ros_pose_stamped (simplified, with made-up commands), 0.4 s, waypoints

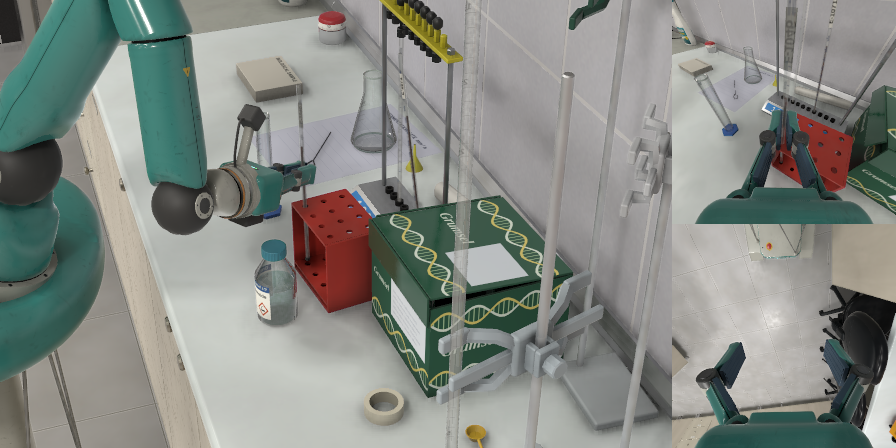R 439 16 277, 0 0 -100, 0 100 0, 96. L 75 561 166, -69 66 -29, 69 72 0, 4. Camera 1355 450 934, -83 10 -55, 13 99 -2
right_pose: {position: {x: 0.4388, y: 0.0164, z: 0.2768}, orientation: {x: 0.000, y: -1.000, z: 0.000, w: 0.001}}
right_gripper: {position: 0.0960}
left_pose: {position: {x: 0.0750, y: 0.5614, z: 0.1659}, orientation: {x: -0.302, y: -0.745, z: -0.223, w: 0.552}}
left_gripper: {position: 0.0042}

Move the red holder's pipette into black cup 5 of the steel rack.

right_pose: {position: {x: 0.4387, y: 0.0162, z: 0.2769}, orientation: {x: 0.000, y: -1.000, z: 0.000, w: 0.000}}
left_pose: {position: {x: 0.0718, y: 0.5667, z: 0.2735}, orientation: {x: -0.305, y: -0.741, z: -0.231, w: 0.551}}
left_gripper: {position: 0.0000}
